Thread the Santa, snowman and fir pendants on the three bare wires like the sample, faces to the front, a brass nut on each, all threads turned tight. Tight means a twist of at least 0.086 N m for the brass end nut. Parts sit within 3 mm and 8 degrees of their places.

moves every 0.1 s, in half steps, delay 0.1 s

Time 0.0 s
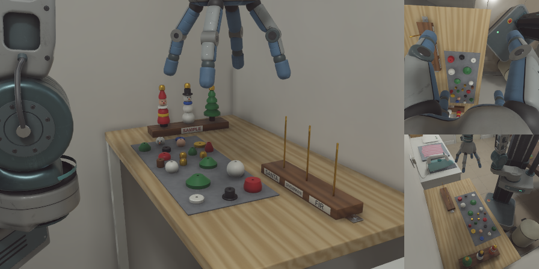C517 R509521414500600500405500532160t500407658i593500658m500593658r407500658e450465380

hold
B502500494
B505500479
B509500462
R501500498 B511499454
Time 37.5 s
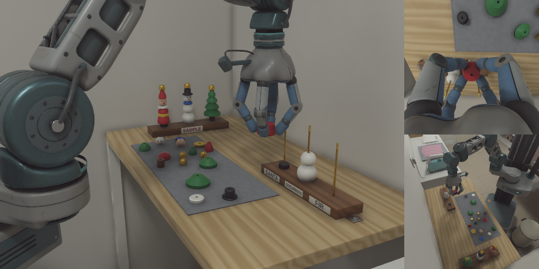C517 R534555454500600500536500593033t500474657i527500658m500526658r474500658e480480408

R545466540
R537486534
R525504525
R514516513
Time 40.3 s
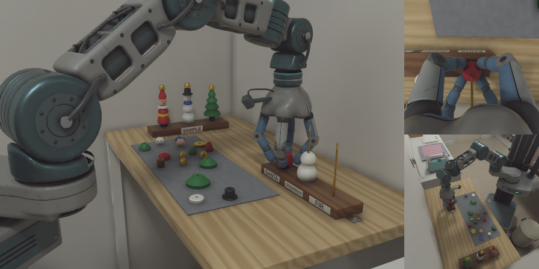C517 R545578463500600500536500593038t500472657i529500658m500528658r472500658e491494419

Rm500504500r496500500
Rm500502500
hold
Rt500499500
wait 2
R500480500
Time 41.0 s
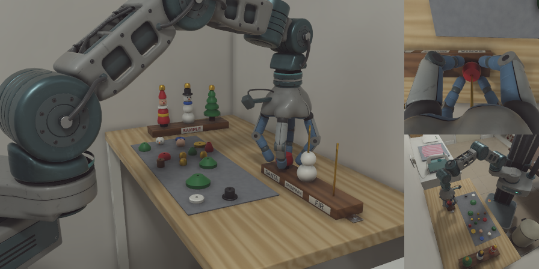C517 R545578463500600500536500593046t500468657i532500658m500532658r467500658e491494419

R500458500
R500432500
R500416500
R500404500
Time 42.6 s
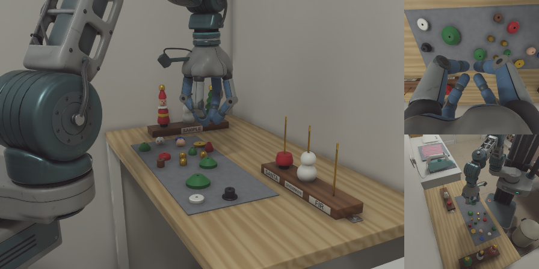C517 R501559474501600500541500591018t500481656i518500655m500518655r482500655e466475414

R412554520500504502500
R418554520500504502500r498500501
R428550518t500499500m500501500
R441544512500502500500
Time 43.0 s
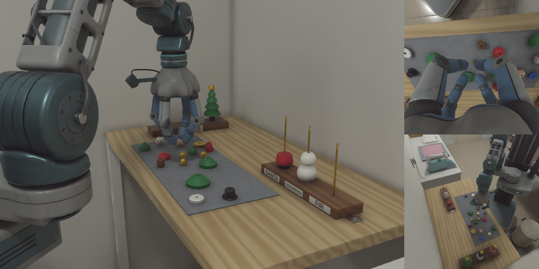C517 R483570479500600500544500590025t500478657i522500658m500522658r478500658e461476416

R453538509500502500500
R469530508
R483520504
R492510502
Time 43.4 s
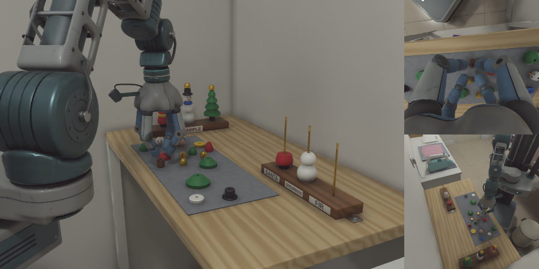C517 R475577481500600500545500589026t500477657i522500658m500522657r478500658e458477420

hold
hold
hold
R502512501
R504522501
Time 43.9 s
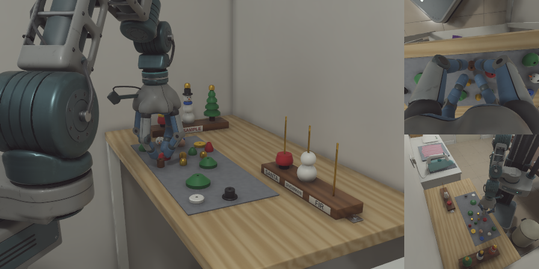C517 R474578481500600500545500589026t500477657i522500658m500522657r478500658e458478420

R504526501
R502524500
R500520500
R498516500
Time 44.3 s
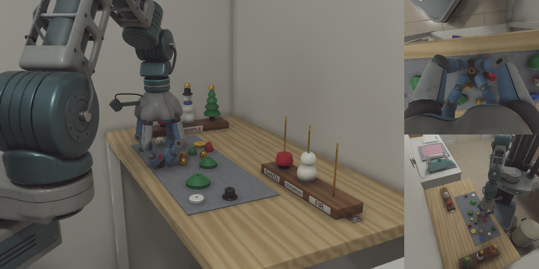C517 R475583481500600500545500589026t500477657i522500658m500522657r478500658e459479423

hold
hold
Rt500505500i495500500m500495500r505500500
hold
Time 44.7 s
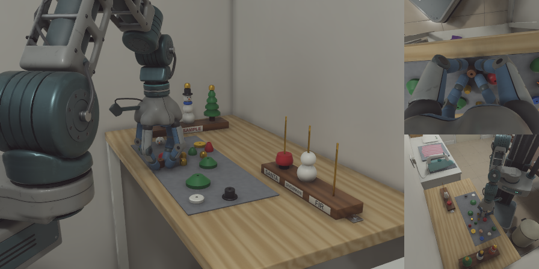C517 R475585481500600500545500589026t500477657i522500658m500522657r478500658e459480423

Rt500505500i495500500m500495500r506500500
Rt500505500i495500500m500495500r506500500
Rt500503500i499500500m500497500r501500500
Rt500502498i495500497m500495497r505500497
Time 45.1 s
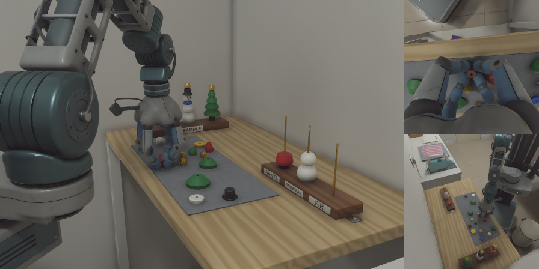C517 R475585481500600500545500589016t500483658i518500658m500518658r482500659e459480423

R500498500t500504497i491500495m500492495r509500495
R502482500
R507462496i493500496r508500496
R531454482
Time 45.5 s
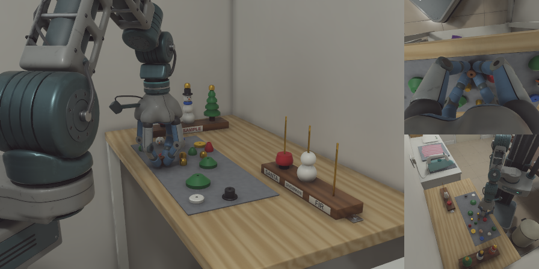C517 R475583481500600500545500589015t500483657i517500657m500517657r483500657e459479423

R558456467m500494497
R577458454500498500500e520492454
R584460448e522496455
R586462448500498500500e523496459
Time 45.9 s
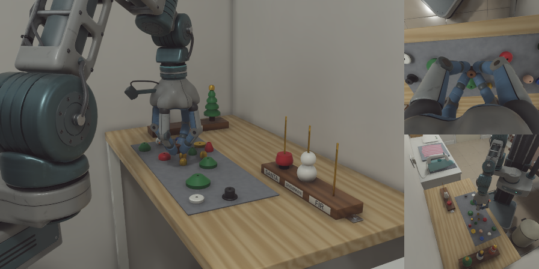C517 R485574475500600500544500590015t500483657i517500657m500517657r483500657e461476415

R587464450500496500500
R588466448
R588466448498496500500
R588466448
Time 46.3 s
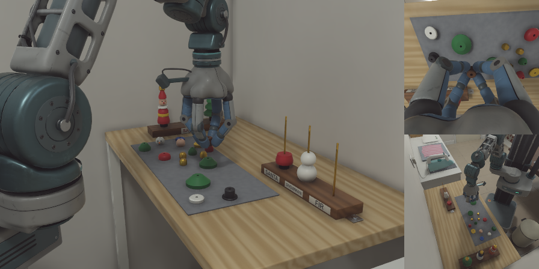C517 R505566462500600500542500591015t500483657i517500657m500517657r483500657e466475407

R588468448500496498500
R588470448500496498500
R588470448
R590472449500496500500e542520488
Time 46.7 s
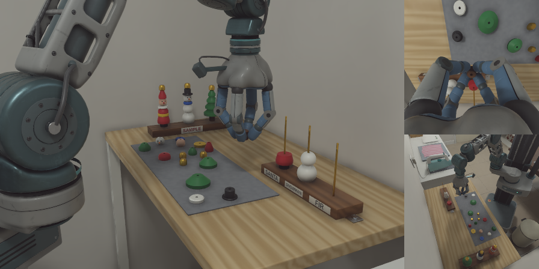C517 R524559451500600500539500592015t500483657i517500657m500517657r483500657e472476403

R590472447
R589474445500498498500
R589478449500496498500
R585482452
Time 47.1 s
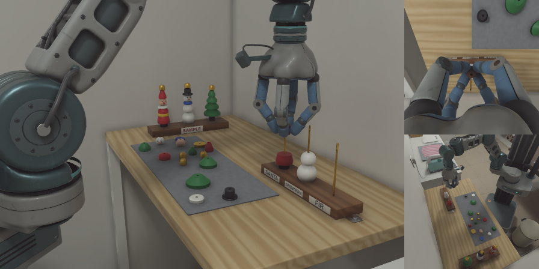C517 R543553439500600500537500593015t500483657i517500657m500517657r483500657e481480400

R577486454
R565492461
R552498469500498498500
R536506479
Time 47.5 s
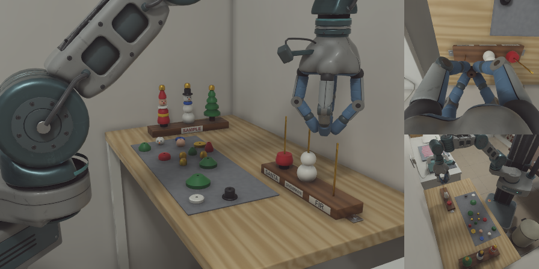C517 R558550430500600500536500593015t500483657i517500657m500517657r483500657e491485400

R522512488
hold
R502504500
R500500500
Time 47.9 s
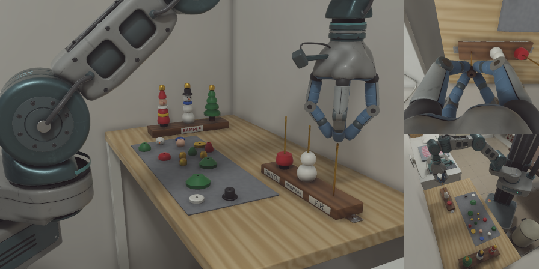C517 R562552427500600500535500594015t500483657i517500657m500517657r483500657e495488400

hold
hold
R498500499
hold
R498504499
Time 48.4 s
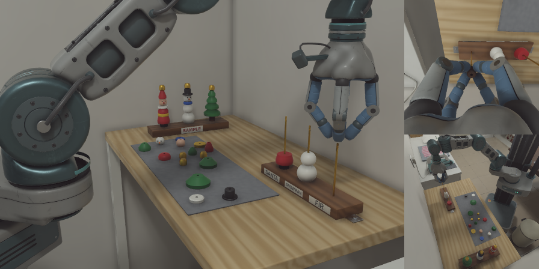C517 R562552427500600500535500594015t500483657i517500657m500517657r483500657e494488400

R498508500
R498512500e503510497
R500514500e503510497
R500516500
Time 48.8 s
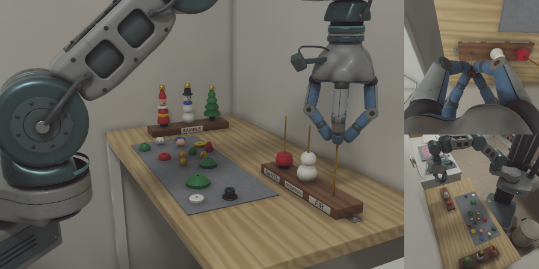C517 R561554427500600500535500594015t500483657i517500657m500517657r483500657e494489400

R500518500
R498532500
R500546500
R500562500
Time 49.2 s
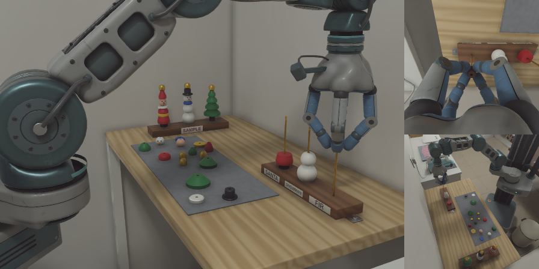C517 R561558427500600500535500594015t500483657i517500657m500517657r483500657e495490399

R500570500i494500498m501494497
R500570500500500500500
R500564500
R500552500
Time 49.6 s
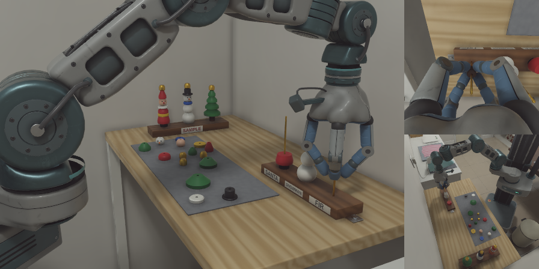C517 R561572427500600500535500594015t500483657i517500657m500517657r483500657e496493399

R500536500i495500498m501495498r506500497
R500518500t500501499i498500499m500498499r502500499
Rt500499500i501500500m500501500r499500500
Rt500497500i504500500m500503500r497500500
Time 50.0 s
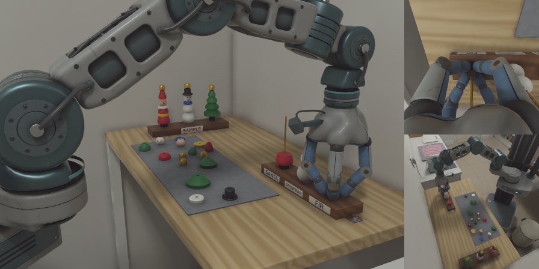C517 R562581427500600500535500594015t500483657i517500657m500517657r483500657e498495400

Rt500496500i504500500m500504500r496500500
hold
Rm500501500r498500500
hold
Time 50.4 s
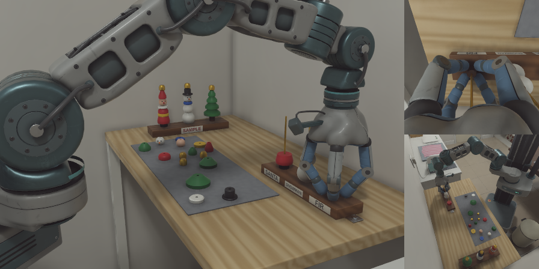C517 R562580427500600500535500594022t500480657i520500657m500520657r480500657e498495400

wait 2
R500482500e497500495
R500460500
R500436498i501500500m500501500r499500500
R498422500
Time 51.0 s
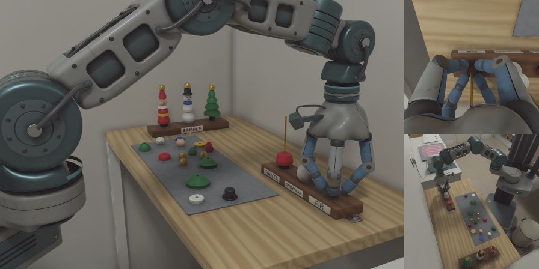C517 R562577427500600500535500594023t500478657i521500657m500521657r479500657e497495399

R500410502t500499500
R500404500m500501500r499500500
R500416500
R500434500
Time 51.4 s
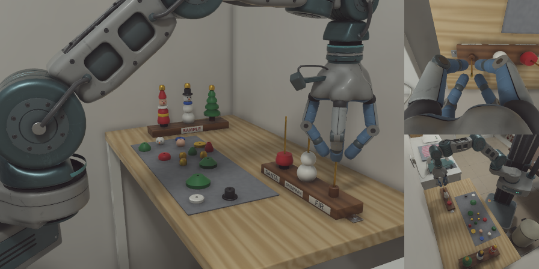C517 R562558427501600500535499594025t500478657i522500657m500522657r478500657e494489399

R500464500
hold
R500498500
hold
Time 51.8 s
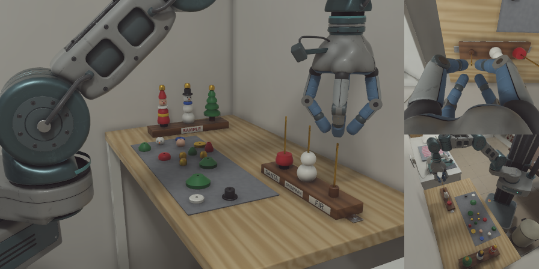C517 R561549427500600500535500594026t500478657i522500657m500522657r478500657e494487400

hold
Rt500496502i506500502m500504502r495500502
Rt500479506i523500506m500521506r477500506
Rt500459506i568500501m500546506r432500501
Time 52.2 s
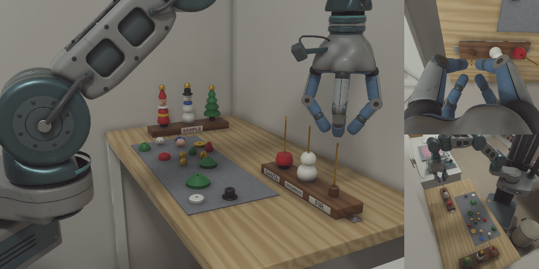C517 R561549427500600500535500594030t500475658i525500658m500524658r475500658e494487400

Rt500446502i589500484m500556501r411500484
Rt500450495i576500476m500553495r425500476
Rt500468493
Rm500517495r481500487
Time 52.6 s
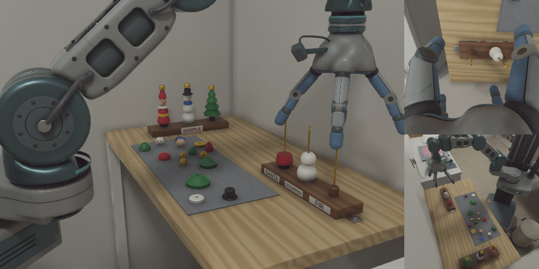C517 R561549427500600500535500594149t500415661i612500648m500583661r389500648e494487400

Ri508500493r491500493
hold
R491498504t500512500m500489499
R476494510t500513500m500488500e484492496
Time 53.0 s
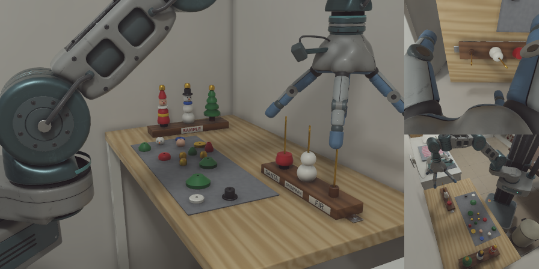C517 R561549427500600500535500594160t500407657i623500638m500593658r376500638e494487400

R455494517t500512500m500489500e469482489
R431502527t500511500m500489500
R414512536t500512500m500489500
R404520538t500512500m500489500
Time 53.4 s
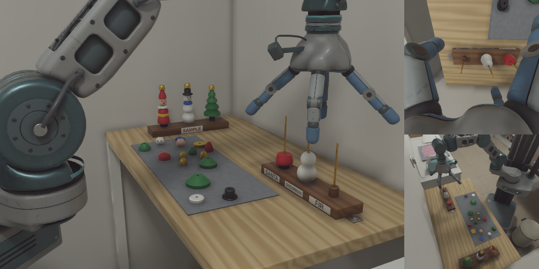C517 R550549432501600500535500594135t500424658i624500638m500578658r376500638e488483399

R402526538t500511500m500489500
R402528538t500512500m500489500
R402532538t500512500m500489500
R404536538t500512500m500489500
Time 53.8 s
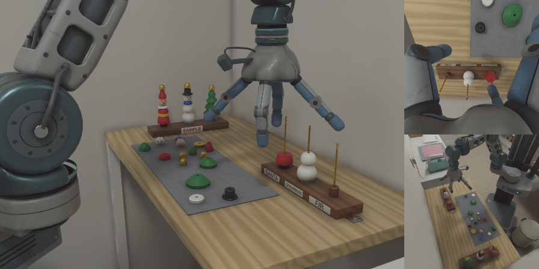C517 R530555440501600500535500594106t500439658i624500638m500565658r376500638e475476397

R406540537t500512500m500489500
R406544537t500512494m500488500e468498504
R412548536t500512484m500488498
R421550530t500512476m500488489
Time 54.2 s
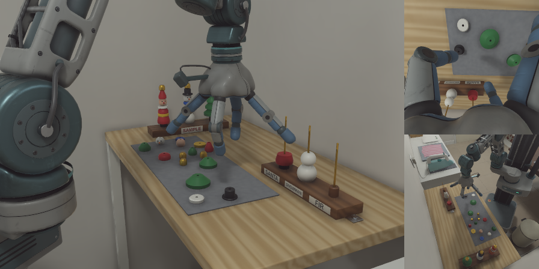C517 R510564448501600500535500593078t500455654i624500638m500552658r376500638e466473398

R438550525t500505487m500488480
R453550520t500504488m500488474
R470542512t500501499i499500501m500497500r501500501
R485534508t500504494i496500504m500497502r504500503
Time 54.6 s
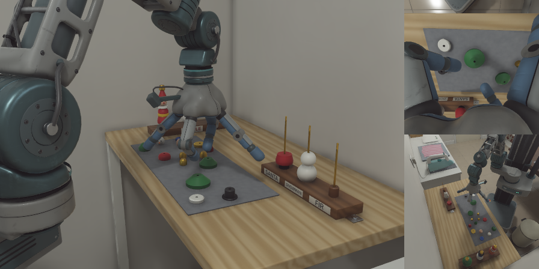C517 R498575453501600500535500593053t500464634i624500638m500536637r376500638e463474401

R495522503t500500499i501500500m500500497r501500500
Rt500501499i499500501m500496492r501500501
Rt500501501i496500503m500496493r505500504
Rt500500497i501500499m500499491r498500499
